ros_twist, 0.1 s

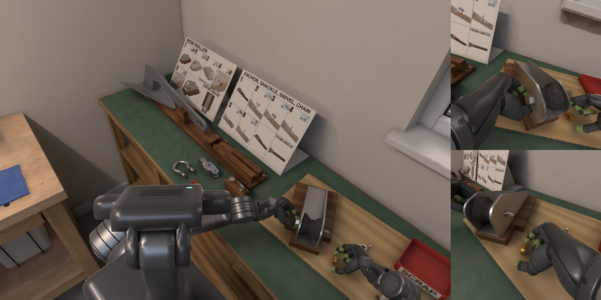R 521 -101 27, -25 56 -79, 91 41 0, 28, tips 15 17 124, 16 76 125, 6 43 71, -10 40 62, -22 40 56. L 507 63 85, 31 -69 -65, -91 -41 1, 8, tips 16 -31 124, 16 -63 125, 7 -45 63, -10 -43 56, -22 -42 51. Base. Camera -58 -176 941, 51 52 -69, 72 -69 1

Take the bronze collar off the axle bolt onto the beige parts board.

right_twist: {linear: {x: -0.001, y: 0.004, z: 0.030}, angular: {x: 0.00, y: 0.00, z: 0.00}}
right_gripper: {position: 0.028}
right_thumb: {thumb_x: 0.000, thumb_y: 0.000, thumb_z: 0.000}
right_index: {index_x: 0.000, index_y: 0.000, index_z: 0.000}
right_middle: {middle_x: 0.000, middle_y: 0.000, middle_z: 0.000}
right_ring: {ring_x: 0.000, ring_y: 0.000, ring_z: 0.000}
right_little: {little_x: -0.003, little_y: 0.001, little_z: 0.012}
left_twist: {linear: {x: 0.000, y: 0.000, z: 0.000}, angular: {x: 0.00, y: 0.00, z: 0.00}}
left_gripper: {position: 0.000}
left_thumb: {thumb_x: 0.000, thumb_y: 0.000, thumb_z: 0.000}
left_index: {index_x: 0.000, index_y: 0.000, index_z: 0.000}
left_middle: {middle_x: 0.000, middle_y: 0.000, middle_z: 0.000}
left_ring: {ring_x: 0.000, ring_y: 0.000, ring_z: 0.000}
left_little: {little_x: 0.000, little_y: 0.000, little_z: 0.000}
cmd_vel: {linear: {x: 0.000, y: 0.000}, angular: {z: 0.00}}
